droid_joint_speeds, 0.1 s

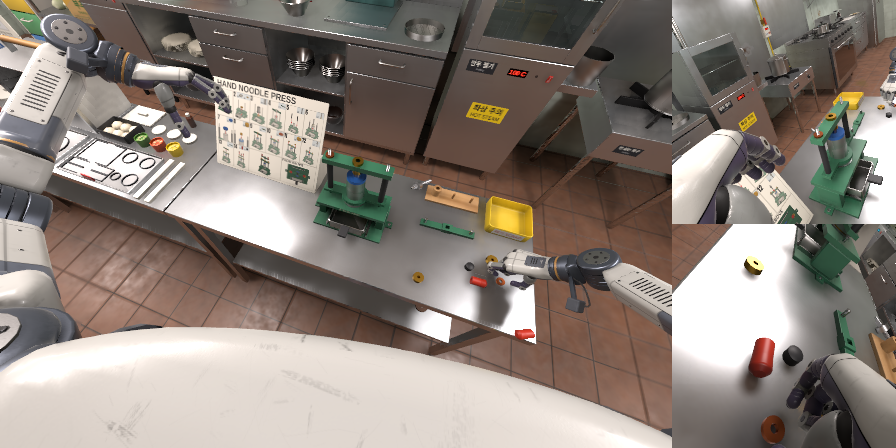R joints 33 64 -68 68 128 -45 -94, 452 -429 782, -1 0 -100, 44 90 0, 21, tips 16 22 107, 17 71 108, 6 44 74, -10 40 66, -22 39 60. L joints 55 58 -33 67 116 -88 -44, 567 375 1144, -15 -42 -90, -59 76 -26, 90, tips 15 6 124, 20 -99 125, 4 -99 125, -12 -99 121, -28 -99 105. Torso joints 807. Base. Head 9 58. Camera 118 11 1504, 52 8 -85, 16 -99 0

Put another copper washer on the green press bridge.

[-0.03, -0.08, 0.03, -0.11, 0.01, -0.01, -0.07, 0.78, 0.000, 0.000, 0.000, 0.000, 0.000, 0.000, 0.000, 0.000, 0.000, 0.000, 0.000, 0.000, 0.000, 0.000, 0.000, 0.00, 0.00, 0.00, 0.00, 0.00, 0.00, 0.00, 0.06, 0.000, 0.000, 0.000, 0.000, 0.000, 0.000, 0.000, 0.000, 0.000, 0.000, 0.000, 0.000, 0.000, 0.000, 0.000, -0.001, 0.000, 0.000, 0.00, 0.00, 0.00]
